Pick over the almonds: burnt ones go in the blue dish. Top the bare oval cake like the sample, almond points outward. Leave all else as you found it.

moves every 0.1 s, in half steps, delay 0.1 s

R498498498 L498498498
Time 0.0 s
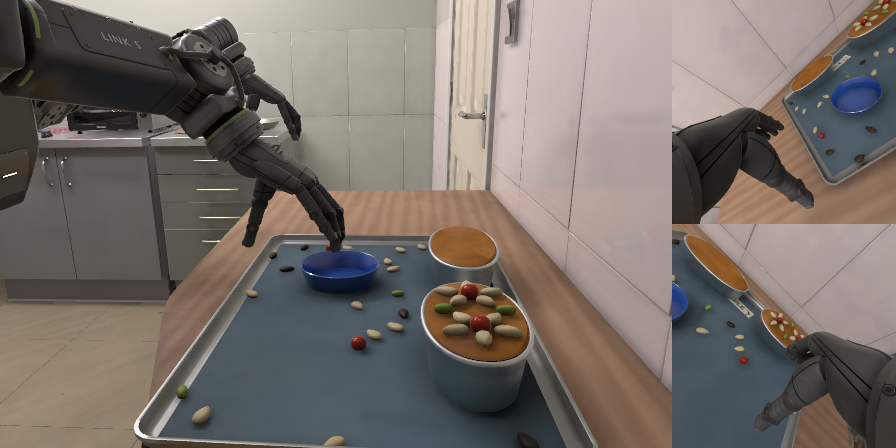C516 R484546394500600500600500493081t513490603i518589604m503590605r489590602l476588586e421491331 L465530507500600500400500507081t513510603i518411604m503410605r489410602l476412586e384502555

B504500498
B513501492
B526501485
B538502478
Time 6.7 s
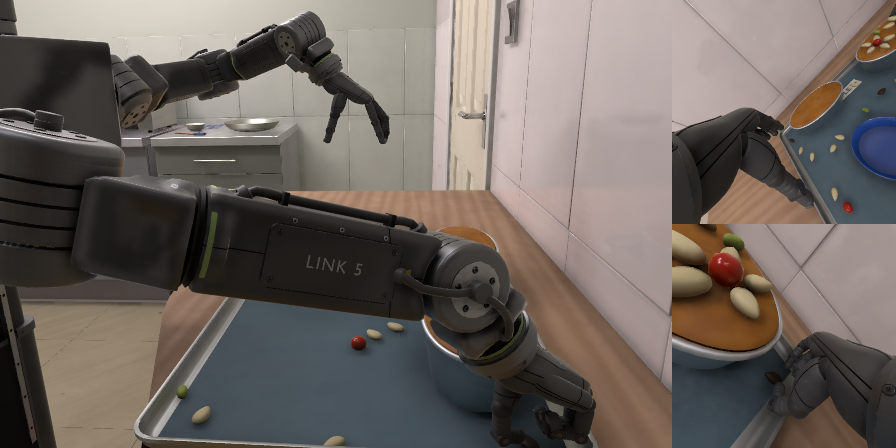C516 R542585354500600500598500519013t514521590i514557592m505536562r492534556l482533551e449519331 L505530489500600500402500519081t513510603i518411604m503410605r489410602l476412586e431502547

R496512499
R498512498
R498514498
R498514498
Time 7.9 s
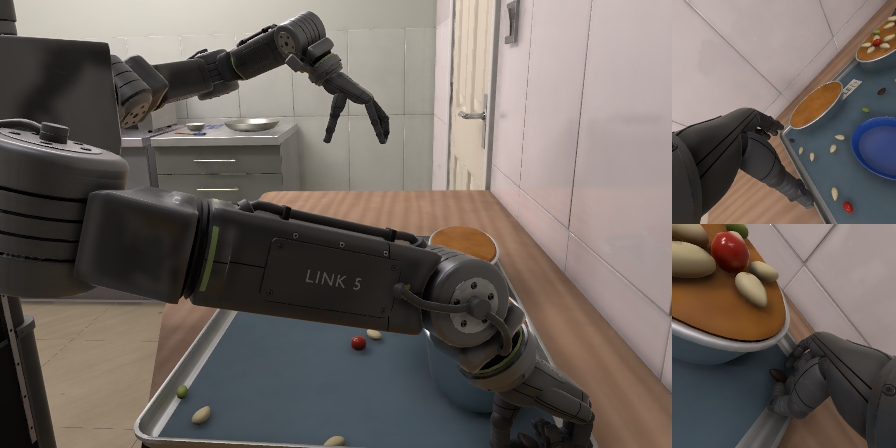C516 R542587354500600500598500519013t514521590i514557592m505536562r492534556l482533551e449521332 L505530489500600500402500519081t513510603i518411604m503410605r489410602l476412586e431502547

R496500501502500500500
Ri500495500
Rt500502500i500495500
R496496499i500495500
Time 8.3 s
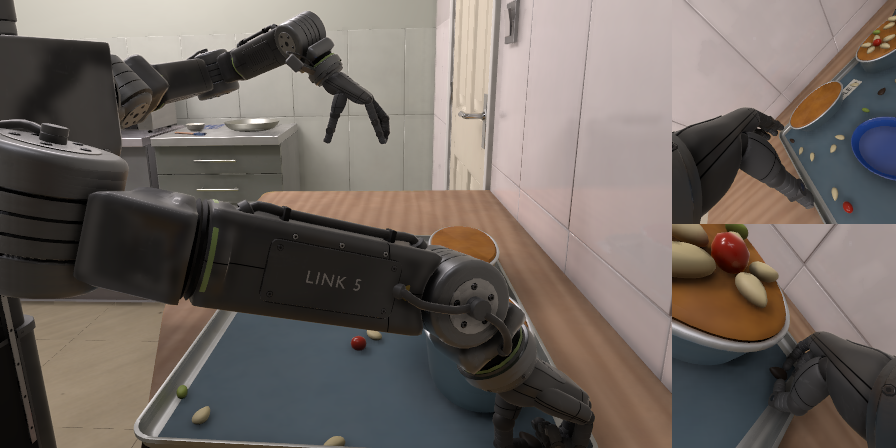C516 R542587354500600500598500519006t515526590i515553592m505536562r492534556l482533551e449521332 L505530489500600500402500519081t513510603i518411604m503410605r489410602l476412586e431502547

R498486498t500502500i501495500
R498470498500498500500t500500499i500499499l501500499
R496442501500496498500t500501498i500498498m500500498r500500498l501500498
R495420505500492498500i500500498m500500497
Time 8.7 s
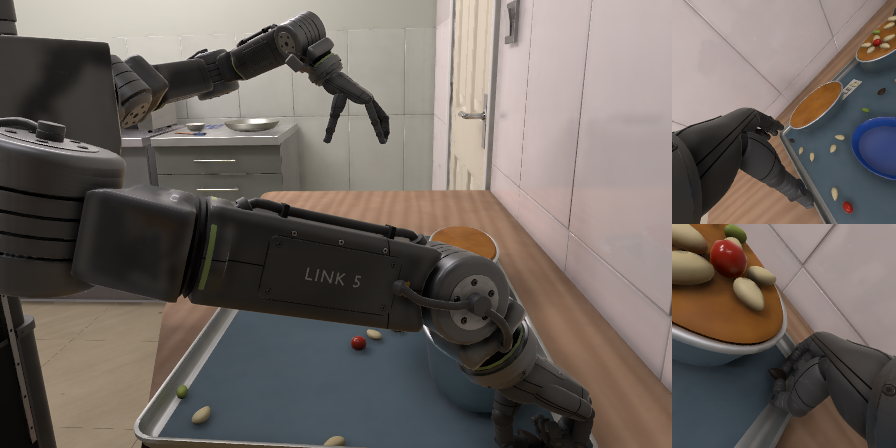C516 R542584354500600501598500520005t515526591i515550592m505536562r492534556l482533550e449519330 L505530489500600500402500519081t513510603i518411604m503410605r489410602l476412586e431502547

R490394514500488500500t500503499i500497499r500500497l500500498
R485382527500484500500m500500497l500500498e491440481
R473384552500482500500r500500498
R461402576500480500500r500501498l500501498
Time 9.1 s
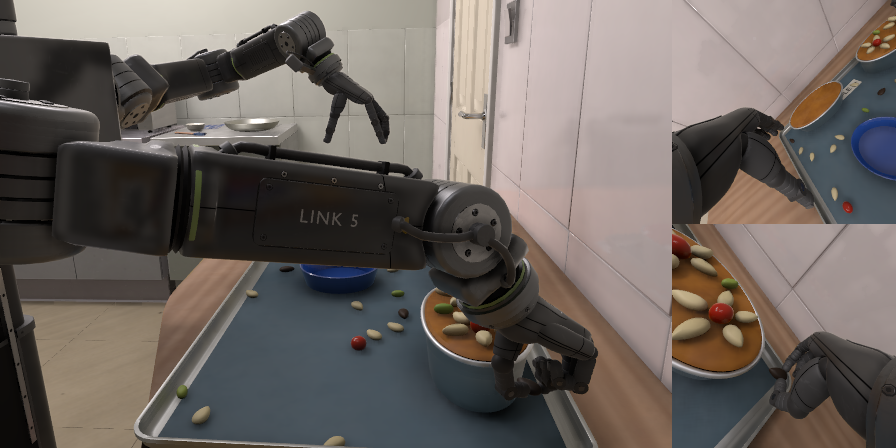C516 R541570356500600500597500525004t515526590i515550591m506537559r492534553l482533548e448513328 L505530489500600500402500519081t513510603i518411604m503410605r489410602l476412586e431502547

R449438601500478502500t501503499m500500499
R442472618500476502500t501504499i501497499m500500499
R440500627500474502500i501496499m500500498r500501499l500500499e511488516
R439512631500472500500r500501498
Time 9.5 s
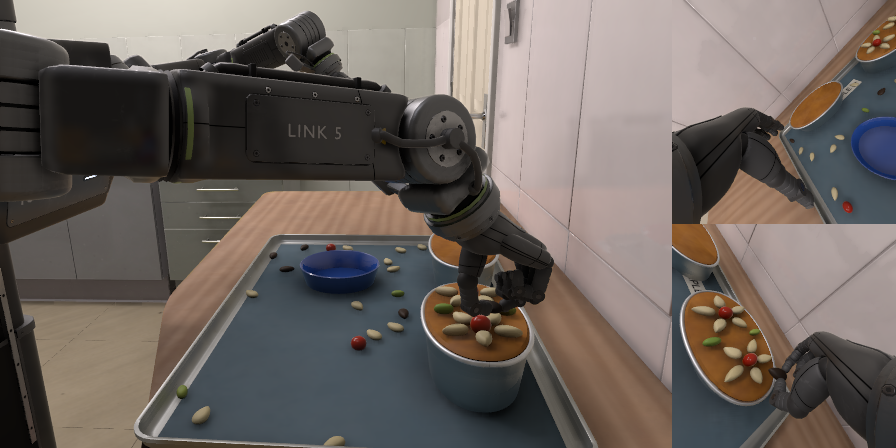C516 R534558370500600500593500536004t515526590i515549592m506537557r492535551l482534546e447505326 L505530489500600500402500519081t513510603i518411604m503410605r489410602l476412586e431502547

R439516631502472500500t500504498m500501498l500500499
R437518632502472500500t500505498i500496498l500501499
R436516630502472502500
R436516630502472502500e529502550
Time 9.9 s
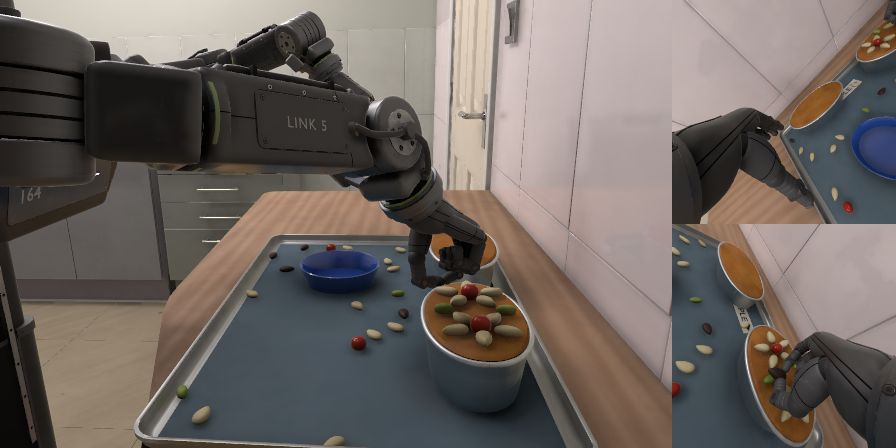C516 R525560392501600500587500550004t515527590i515549592m506537555r492535549l482534545e449505330 L505530489500600500402500519081t513510603i518411604m503410605r489410602l476412586e431502547

R438516629500472502500
R438516629500472500500t501504499
R438516629500472500500t501503499i501497499
R438516629502472500500m500499501l501499501
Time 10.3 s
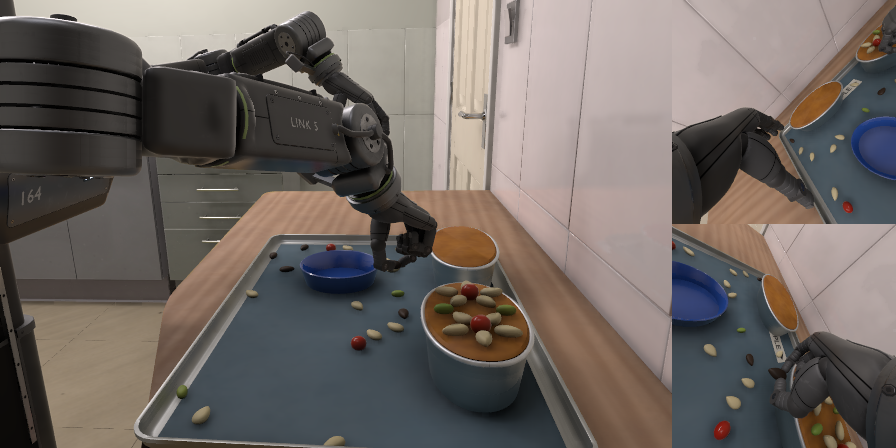C516 R514564416500600500576500565002t515528590i515548591m506538555r492536549l482535545e455505341 L505530489500600500402500519081t513510603i518411604m503410605r489410602l476412586e431502547

R438516629502474500500t500501500i500498500r500499501e528514576
R438516629502476500500m500500502e528512584
R445514610502480500500t499503501i500497501m500500507r500498506l500499505e522508575
R464510570t499504501i500497501e513508550
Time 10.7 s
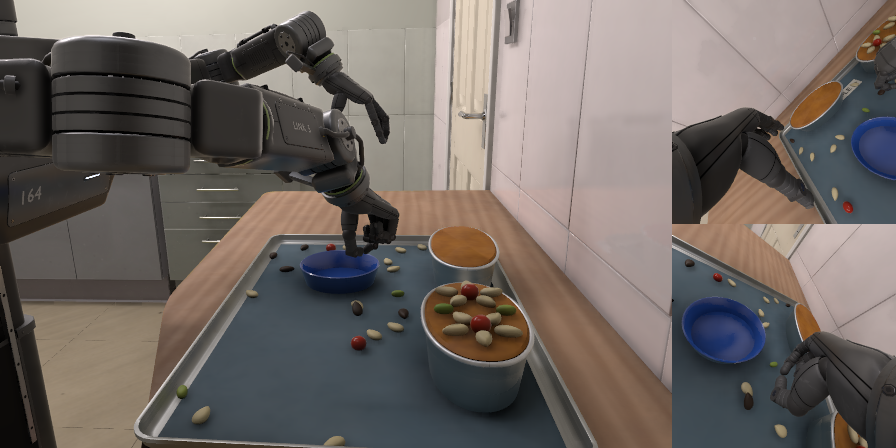C516 R505566435500600500567500574000t515530590i516545591m506537556r492535550l482534545e459507350 L505530489500600500402500519081t513510603i518411604m503410605r489410602l476412586e431502547

hold
Rt500504500
Rt500501499i500498499
Rt501502498i501496497m500500499r500501499l500500499
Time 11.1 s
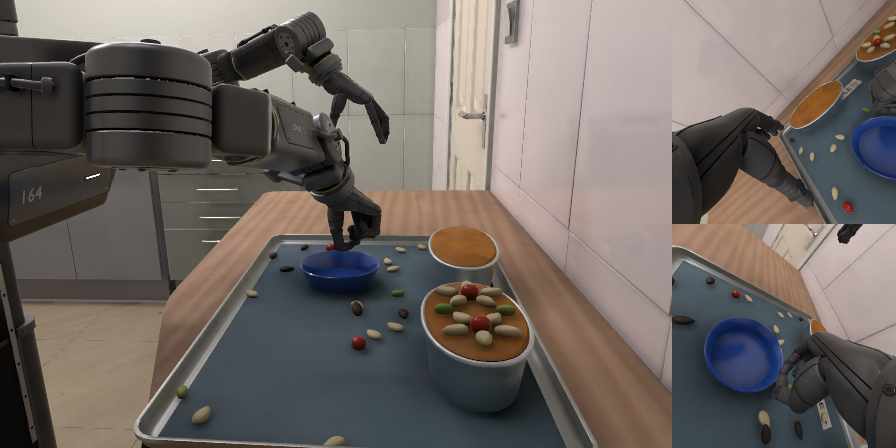C516 R501568444500600500563500577000t514533591i516543592m506537562r492533555l482533550e460508356 L505530490500600500402500519081t513510603i518411604m503410605r489410602l476412586e431502547

Rt501502498m500500497r500500498l500500498
Ri501497498m500500498
R497502494500504500500t500501499i500500499
R499504486500512500500t500495501i499507500m500500501r500500501l500500501
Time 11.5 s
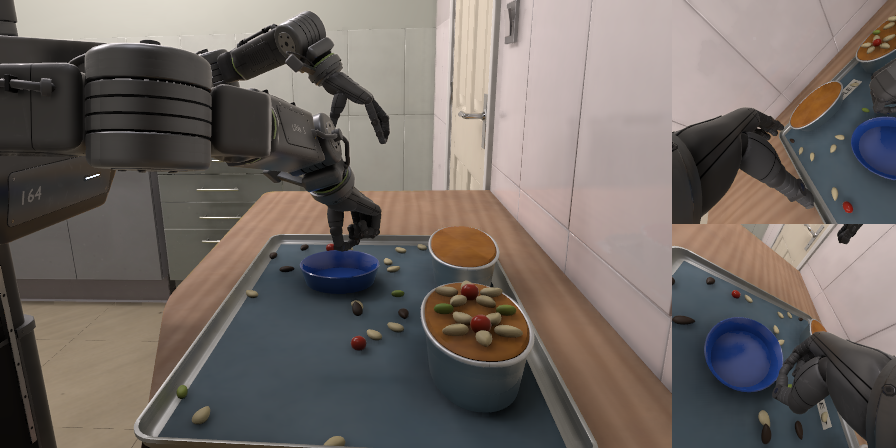C516 R501568444500600501563499578000t515533590i516542591m506537560r492533554l482533548e460508356 L505530489500600500402500519081t513510603i518411604m503410605r489410602l476412586e431502547

R502510477500526500500t499490502i498513501m500500502
R502516469500540500500t499489501i498513501
R503520463500556500500t500492500r500500501l500500501
R504524457500570500500t500496499
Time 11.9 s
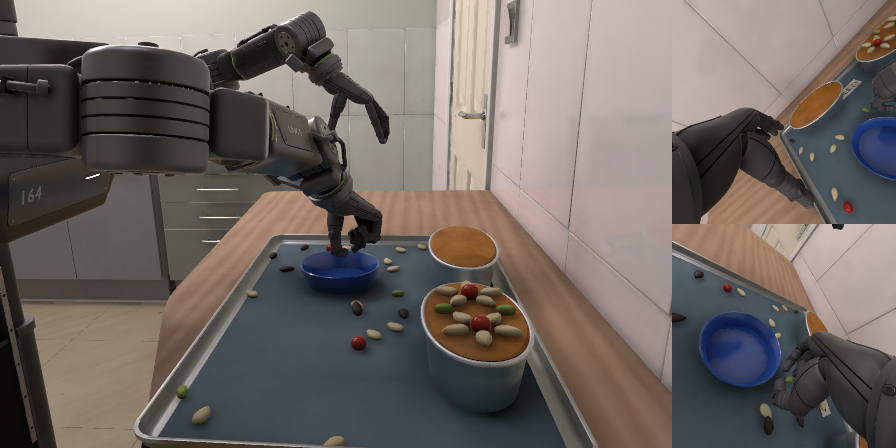C516 R502569441500600501572500570007t514525591i515553592m506537562r492533554l482533549e460508355 L505530489500600500402500519081t513510603i518411604m503410605r489410602l476412586e431502547

R506526454500580498500
R506528454500584498500e503518514
R504530457500582498500
R503532461500576500500
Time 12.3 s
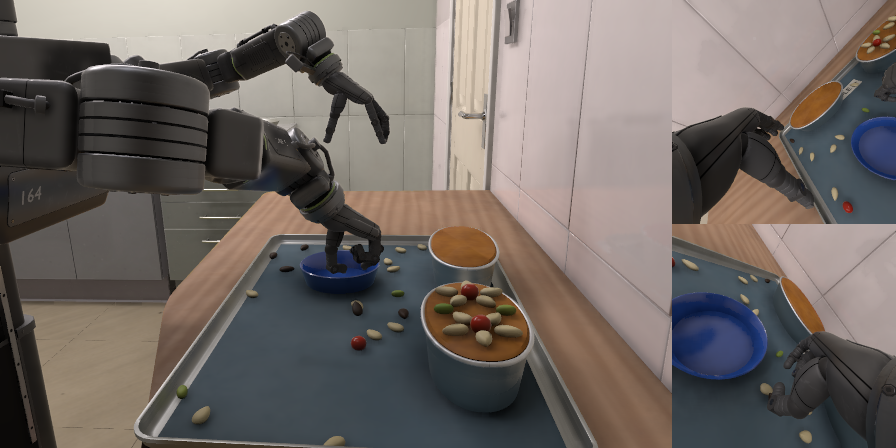C516 R503574433500600501596500529013t514522590i514557592m506537562r492533555l482533550e460512355 L505530489500600500402500519081t513510603i518411604m503410605r489410602l476412586e431502547

R502532469498562500500e505516530
R502528477498546500500e505502530
R500520488498528500500e504494524
R499510494e503492516
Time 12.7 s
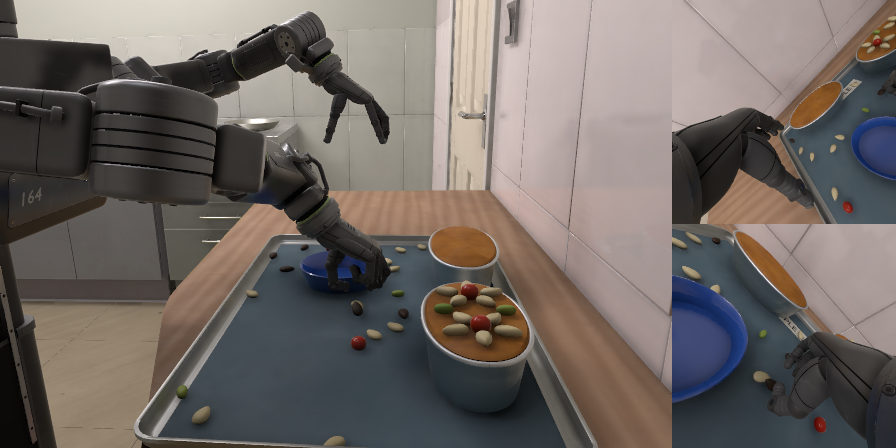C516 R504579428500600500600500496013t514522590i514557592m506537562r492533555l482533550e460514359 L506530489500600500402500519081t513510603i518411604m503410605r489410602l476412586e431502547

R497504496
hold
hold
hold
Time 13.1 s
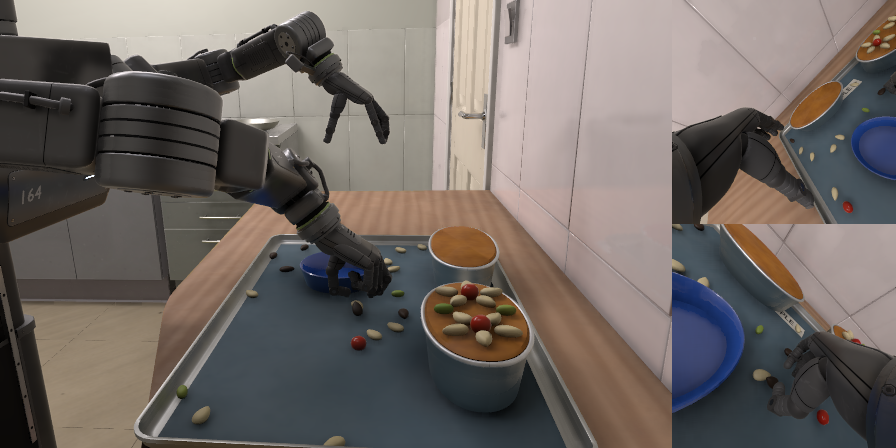C516 R504580428500600500600500492013t514522590i514557592m506537562r492533555l482533550e461513359 L505530489500600500402500519081t513510603i518411604m503410605r489410602l476412586e431502547

hold
hold
R495498497
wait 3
R497500496
R497502494
R497506492
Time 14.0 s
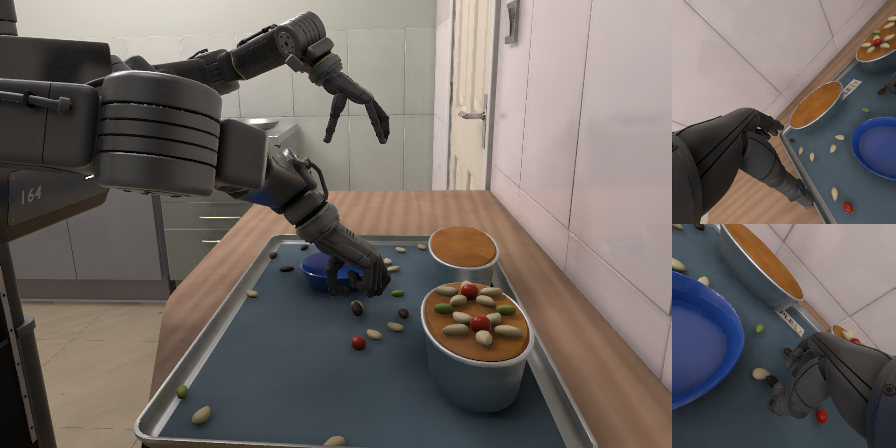C516 R504580428500600500600500492013t514522590i514557592m506537562r492533555l482533550e461513359 L505530489500600500402500519081t513510603i518411604m503410605r489410602l476412586e431502547

R499510492
R499516492
R499520494
R497522496
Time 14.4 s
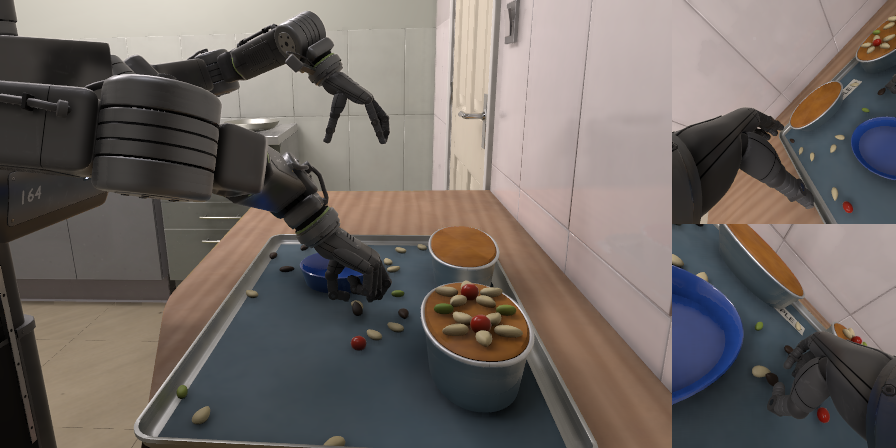C516 R504582427500600500600500492013t514522590i514557592m506537562r492533555l482533550e460515358 L505530489500600500402500519081t513510603i518411604m503410605r489410602l476412586e431502547

R498522498t500503500i500497499
R496518499t501505500i501494499
R498512498i501495500
R498506498t500503500i500495500
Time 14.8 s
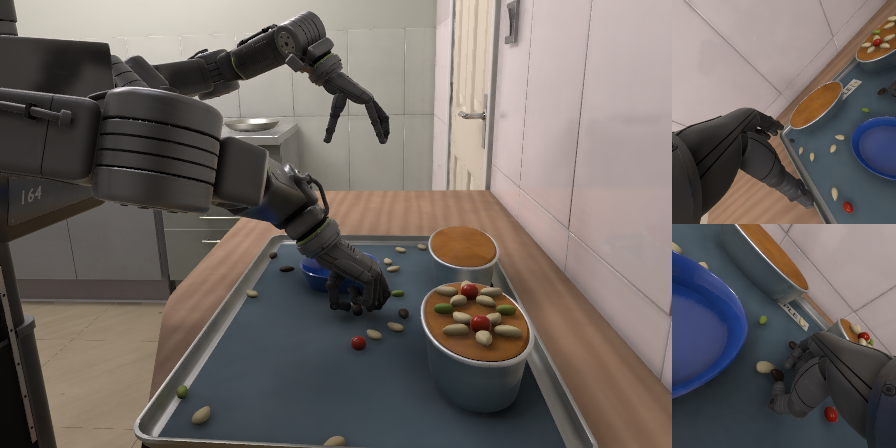C516 R504586427500600500600500492008t514525590i515553591m506537562r492533555l482533550e460517359 L505530489500600500402500519081t513510603i518411604m503410605r489410602l476412586e431502547

Ri501495500
Rt499498500i500497500
Rt500499499i500499499m500500499l501500499
Rt500500499m500500498r500501498l501500498
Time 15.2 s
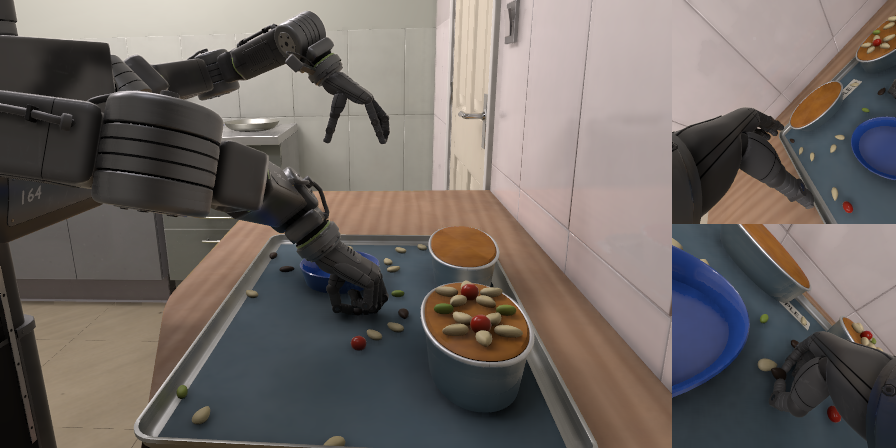C516 R504587427500600500600500492005t514526591i515549592m506537562r492533555l482533550e460517359 L505530489500600500402500519081t513510603i518411604m503410605r489410602l476412586e431502547

Rt501503499i501498499m500500497r500500498
R498490498r500500498l500500498
R496476499t500504501i500496501m499500502r500500502l500500502
R495456505500496498500t500504501i500496501
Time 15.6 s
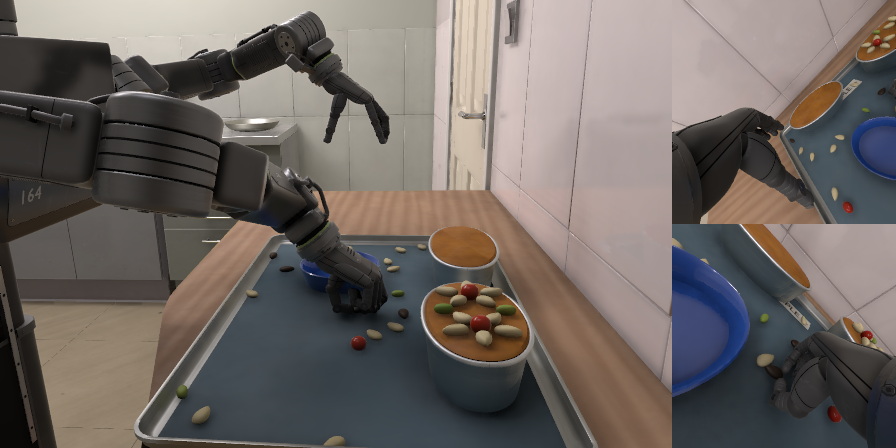C516 R504586427500600500600500492002t515527589i516547591m506537559r492534553l482533548e460517359 L505530489500600500402500519081t513510603i518411604m503410605r489410602l476412586e431502547

R493442516500488500500t500504501i500496501l500500502e502462498
R488438537500478500500t500504500i501496500m500500501e504460511 Le502500500
R488454537500480500500t500504500e505470515
Rt500504500
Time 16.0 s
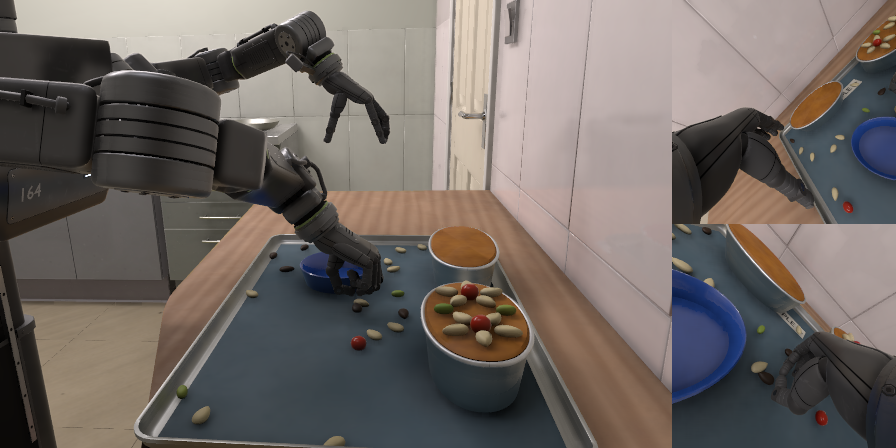C516 R503579429500600500600500497000t515531591i516544592m505537562r492534556l482533550e460512359 L505530489500600500402500519081t513510603i518411604m503410605r489410602l476412586e431501547

Rt500504500i500499499
Rt500501499i500498498
Rt500502498i500496498m500500498r500500498l500500498
Ri500497498
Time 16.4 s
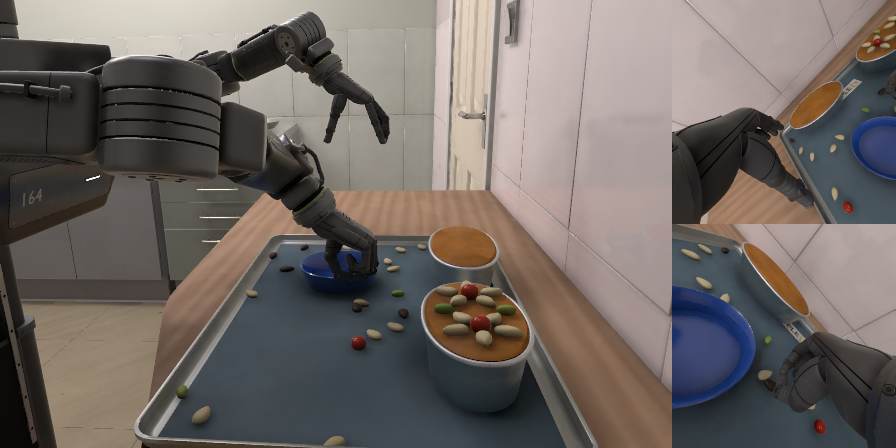C516 R502576432500600500600500503000t515534591i516543592m505536562r492534556l482533550e461510360 L506530490500600500402500519081t513510603i518411604m503410605r489410602l476412586e431502547

R499500494t500498499i500503499m500500499l500500499
R502506489t500492500i499511500m500500501r500500501l500500501
R503514483t500489500i498514500m500500502
R503522481t500490501
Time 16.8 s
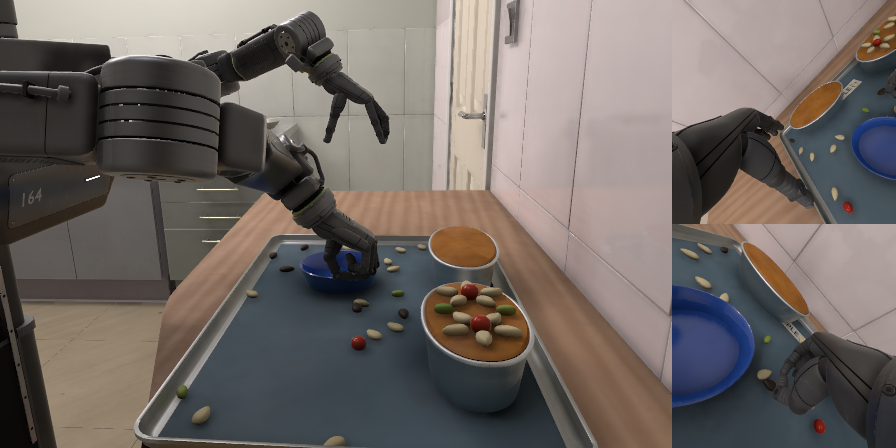C516 R502576432500600500600500503000t514531590i516546591m505536561r492534554l482533549e461510360 L505530489500600500402500519081t513510603i518411604m503410605r489410602l476412586e431502547

R501524486502502500500i499506500
R501520492
Rt500499500
hold
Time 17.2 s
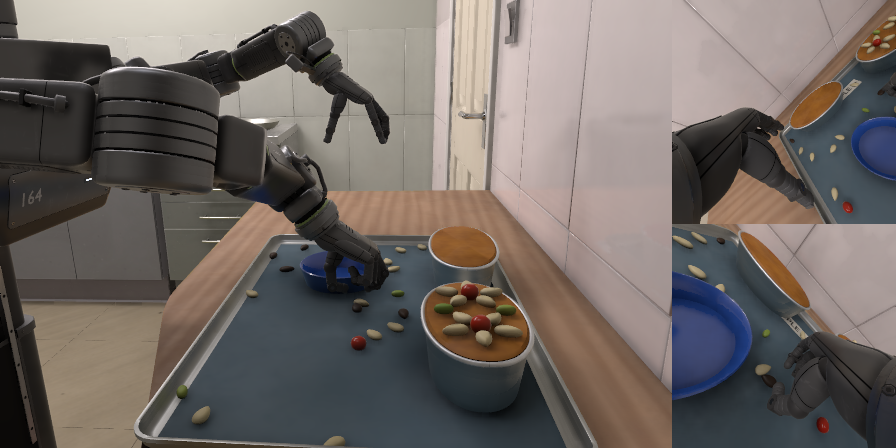C516 R503580429500600500600500502013t514522591i514557591m505536562r492534555l482533550e460513358 L505530489500600500402500519081t513510603i518411604m503410605r489410602l476412586e431502547

hold
hold
R498510498500494500500
R498522498500488500500
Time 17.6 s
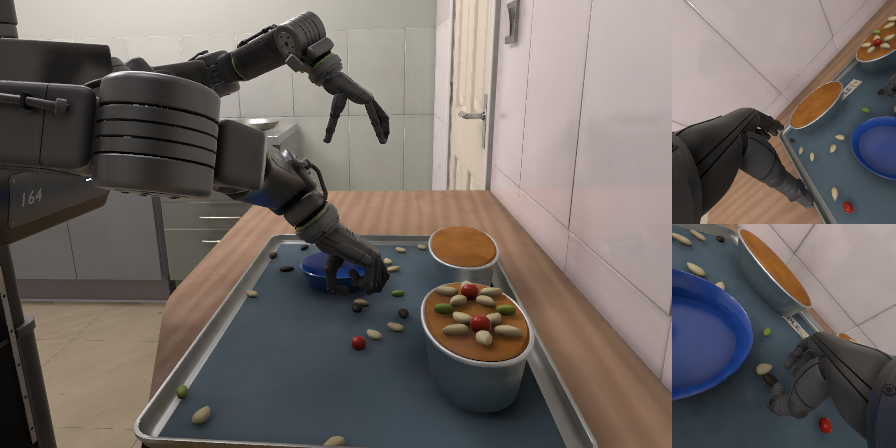C516 R503581430500600500600500503013t514521591i514557591m505536562r492534555l482533550e460513358 L505530489500600500402500519081t513510603i518411604m503410605r489410602l476412586e431502547

R498530498500488500500
R500530498500490500500t500503500i500497500
R500524498t500505500i500495500
R498518498
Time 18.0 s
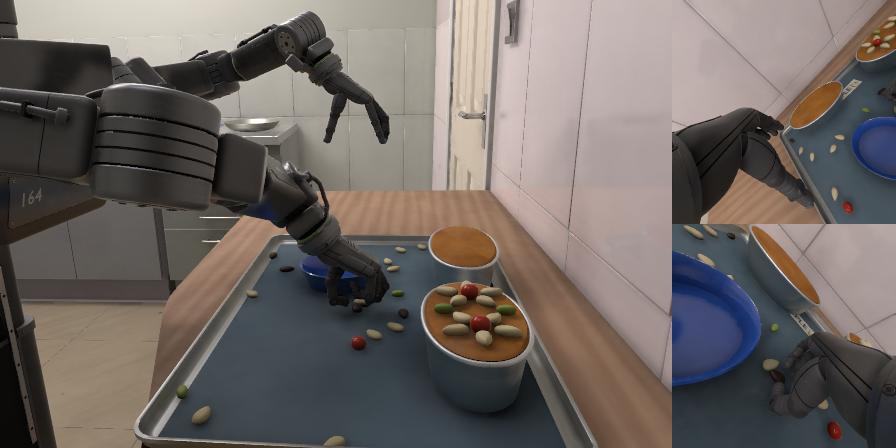C516 R503585430500600500600500508011t514523591i514556591m505536562r492534555l482533550e460516358 L505530489500600500402500519081t513510603i518411604m503410605r489410602l476412586e431502547

Ri500495500
Rt500502500i501495500
Ri501495500
Rt500498500i500499500
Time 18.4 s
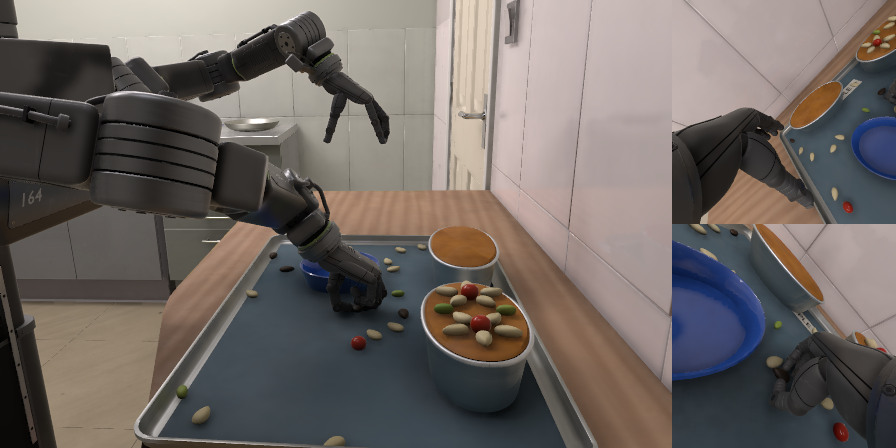C516 R503587430500600500600500509005t514526591i515551592m505536562r492534555l482533550e460517358 L505530489500600500402500519081t513510603i518411604m503410605r489410602l476412586e431502547

Rt500501498i500498498m500500499r500500499
Rt500503498i500497498m500500497r500500497l500500498
Rt501505498i501496499l501500498
Rt501504499m500500497
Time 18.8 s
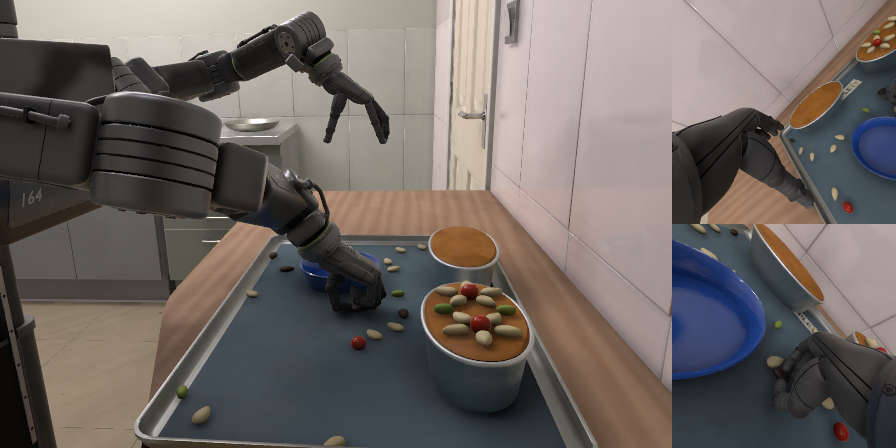C516 R503587430500600500600500509004t514526590i515549591m505537560r492534553l482533548e460517358 L505530489500600500402500519081t513510603i518411604m503410605r489410602l476412586e431502547

Rm500500497r500500498l501500498
Ri500496499r500500498
Rt500504498i500496498m500500497r500500498l500500498
Rr499501498l500500498
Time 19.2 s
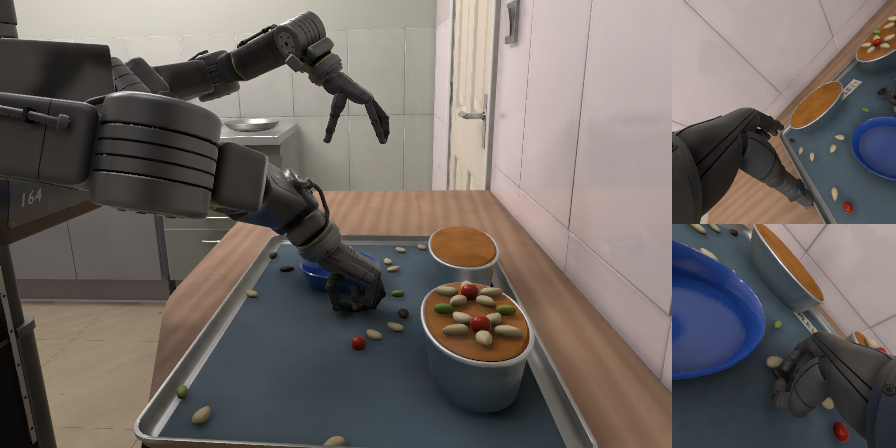C516 R503587430500600500600500509004t515526590i515549592m505537557r492534551l483533546e460517358 L505530489500600500402500519081t513510603i518411604m503410605r489410602l476412586e431502547

R498494498
R498484498
R498468500500496500500t501504499m500501499r500501499l500501499e502476498
R495450505500490500500e501466494
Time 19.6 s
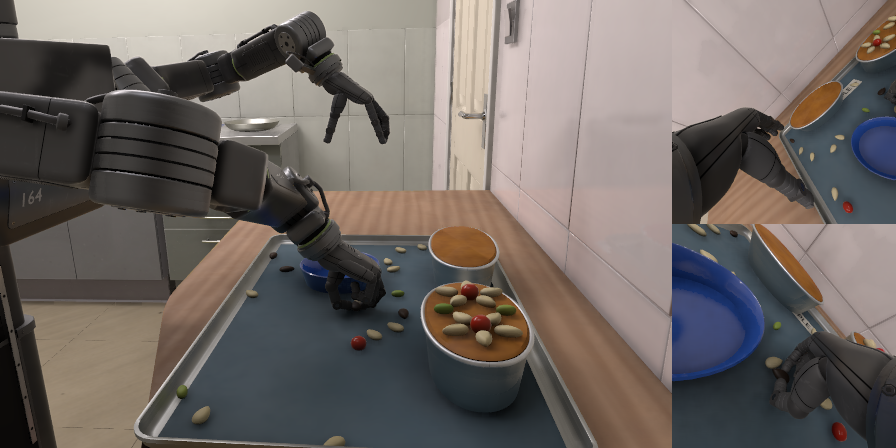C516 R503586430500600500600500509004t514526590i515549591m505537555r491535549l482533545e460517358 L505530489500600500402500519081t513510603i518411604m503410605r489410602l476412586e431502547

R491440520500482500500e504458501
R484436544500474500500
R477448565500464500500
R472460580500460500500
